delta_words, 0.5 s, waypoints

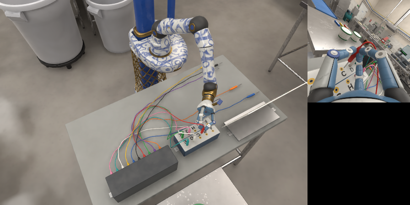R 202 955 498, -29 1 -96, -95 -11 28, 5, tips 0 -15 146, 8 5 144, -5 5 143. Base. Camera 2007, -3 83 56, 100 4 0

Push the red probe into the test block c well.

R left 4 down 21 near 4 tipnear 1 tipright 2 open 4t500525485i491482489m507481489 B500500500
